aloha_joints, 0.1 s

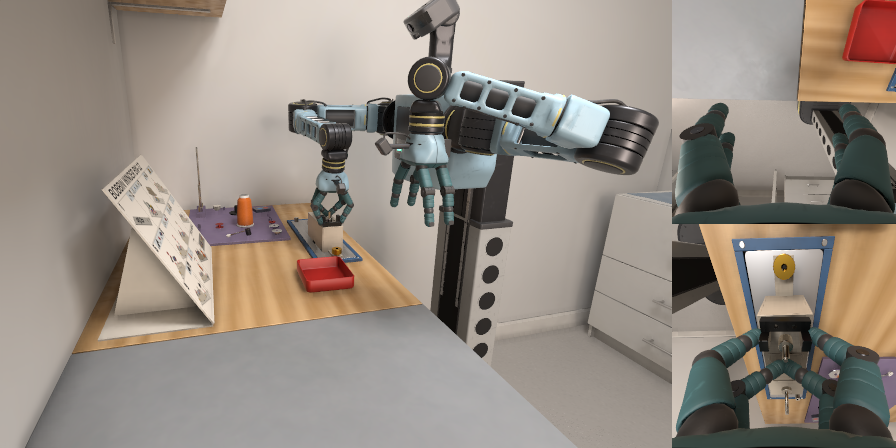R joints 91 20 -97 117 -91 94 -82, 327 -37 98, 0 -17 -99, 100 -3 0, 42, tips 18 -28 130, 19 31 131, -19 5 124, -19 -5 124. L joints 97 103 -75 138 -75 106 -54, 283 361 219, 0 0 -100, 0 -100 0, 112, tips 19 66 131, 19 -66 131, -19 -66 131, -19 66 131. Torso joints 680. Base. Camera 658 1001 406, -30 -91 -29, -95 31 2
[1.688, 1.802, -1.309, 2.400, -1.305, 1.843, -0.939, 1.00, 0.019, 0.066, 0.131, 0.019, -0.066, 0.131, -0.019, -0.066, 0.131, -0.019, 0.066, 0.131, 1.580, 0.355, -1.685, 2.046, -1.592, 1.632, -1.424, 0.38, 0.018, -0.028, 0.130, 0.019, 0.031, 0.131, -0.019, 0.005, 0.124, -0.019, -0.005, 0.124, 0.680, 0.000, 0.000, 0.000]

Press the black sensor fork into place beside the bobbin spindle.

[1.689, 1.797, -1.307, 2.396, -1.303, 1.846, -0.938, 1.00, 0.019, 0.066, 0.131, 0.019, -0.066, 0.131, -0.019, -0.066, 0.131, -0.019, 0.066, 0.131, 1.586, 0.350, -1.682, 2.039, -1.577, 1.646, -1.430, 0.25, 0.018, -0.002, 0.121, 0.019, -0.009, 0.115, -0.019, -0.011, 0.115, -0.019, 0.011, 0.115, 0.679, 0.000, 0.000, 0.000]
